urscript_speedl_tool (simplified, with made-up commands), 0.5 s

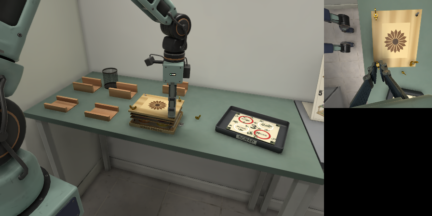R 39 385 639, 0 100 0, 9 0 100, 11. Base. Camera 478, 1 51 86, 100 -1 0

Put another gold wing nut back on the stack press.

speedl(in_tool([0.000, 0.000, 0.000, 0.00, -0.01, 0.00]), a=5)
rq_move(208)
set_base([0.000, 0.000, 0.000])
